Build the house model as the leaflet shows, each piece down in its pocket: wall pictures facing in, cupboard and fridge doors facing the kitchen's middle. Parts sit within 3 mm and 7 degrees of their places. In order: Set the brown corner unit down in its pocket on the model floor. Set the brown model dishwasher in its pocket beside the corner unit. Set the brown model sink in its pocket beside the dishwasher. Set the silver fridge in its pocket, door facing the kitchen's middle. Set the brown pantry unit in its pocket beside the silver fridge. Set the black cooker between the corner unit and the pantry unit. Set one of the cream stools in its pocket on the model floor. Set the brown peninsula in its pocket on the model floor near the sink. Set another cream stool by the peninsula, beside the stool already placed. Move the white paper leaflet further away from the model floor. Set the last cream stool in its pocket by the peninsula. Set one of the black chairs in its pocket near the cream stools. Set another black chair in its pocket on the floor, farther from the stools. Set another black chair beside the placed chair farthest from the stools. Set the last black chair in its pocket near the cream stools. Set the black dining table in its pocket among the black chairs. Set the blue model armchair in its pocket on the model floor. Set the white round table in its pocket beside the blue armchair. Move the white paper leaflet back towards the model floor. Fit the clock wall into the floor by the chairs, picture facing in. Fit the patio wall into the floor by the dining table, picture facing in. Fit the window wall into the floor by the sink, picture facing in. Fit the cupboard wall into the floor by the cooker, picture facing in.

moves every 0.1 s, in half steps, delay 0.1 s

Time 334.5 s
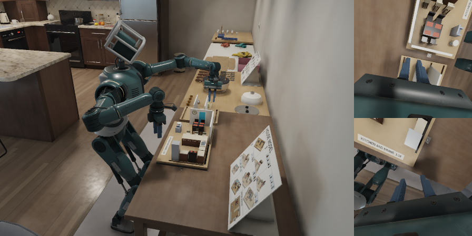C527 R476670533500600500543500410039e410634504 L556669642496596474402501520017e507623711

L496500626
L496500626501502502500
L496500622
L497502613
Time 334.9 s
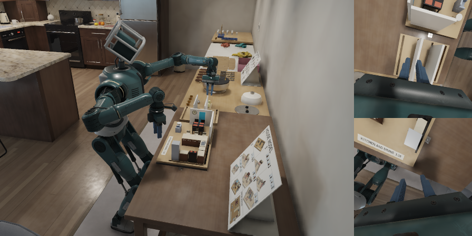C527 R476670533500600500543500410039e410634504 L556669669496596474402501520017e500625730

L498510582
L498518550
L498514522503500501500
L499506509
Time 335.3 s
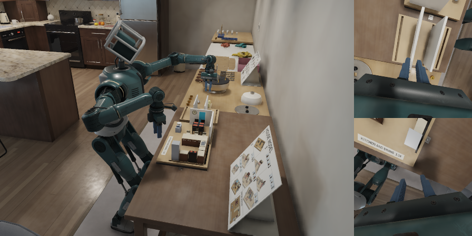C527 R476670533500600500543500410039e410634504 L555671687495596474402501520017e494627740

hold
hold
hold
L500522496500500500507e500500500
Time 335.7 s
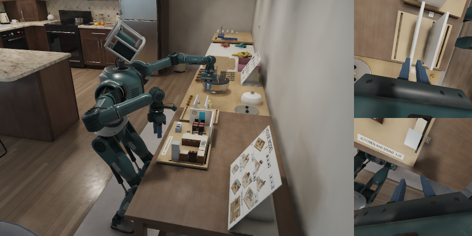C527 R476670533500600500543500410039e410634504 L555671688495597475402500520017e494628740

L501546491
L501558487
L499558486
L499556486
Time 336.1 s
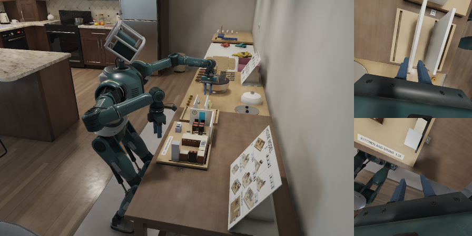C527 R476670533500600500543500410039e410634504 L555679687495597475402500520024e495629740

L497548488
L499530492
hold
hold
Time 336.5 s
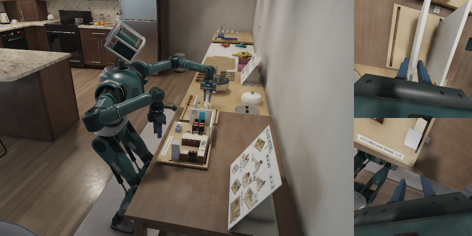C527 R476670533500600500543500410039e410634504 L555689684495597475402500520024e495633740

hold
L500498500500500500494
hold
L500500500500500500494
L500500500500500500494
